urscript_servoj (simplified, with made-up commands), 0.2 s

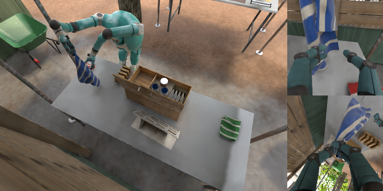R joints 117 44 -33 53 89 -94 -168, 660 -83 495, 32 59 -74, -79 -27 -56, 0, tips 0 -3 145, 12 -1 145, -12 4 147. L joints 138 -3 -126 83 -129 82 52, 584 -124 199, 97 12 -21, 12 -99 -1, 41, tips 0 30 145, 12 -29 146, -12 -29 146. Torso joints 424. Base. Camera 1235 861 1382, -43 -23 -87, -42 91 -3
right: servoj([2.0368, 0.7653, -0.5678, 0.9169, 1.5537, -1.6405, -2.9393])
right: rq_move(255)
right: set_thumb([0.000, -0.003, 0.145])
right: set_index([0.012, -0.001, 0.145])
right: set_middle([-0.012, 0.004, 0.147])
left: servoj([2.4055, -0.0542, -2.1989, 1.4501, -2.2561, 1.4374, 0.9049])
left: rq_move(171)
left: set_thumb([0.000, 0.030, 0.145])
left: set_index([0.012, -0.029, 0.146])
left: set_middle([-0.012, -0.029, 0.146])
set_torso([0.424])
set_base([0.000, 0.000, 0.0000])

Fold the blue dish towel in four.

right: servoj([2.0364, 0.7655, -0.5675, 0.9173, 1.5539, -1.6399, -2.9406])
right: set_thumb([0.000, 0.023, 0.126])
right: set_index([0.012, -0.020, 0.133])
right: set_middle([-0.012, -0.020, 0.133])
left: servoj([2.3734, -0.0617, -2.2181, 1.3734, -2.2650, 1.4067, 0.8731])
left: set_thumb([0.000, 0.029, 0.145])
left: set_index([0.012, -0.028, 0.146])
left: set_middle([-0.012, -0.028, 0.146])
set_base([0.000, 0.000, 0.0002])
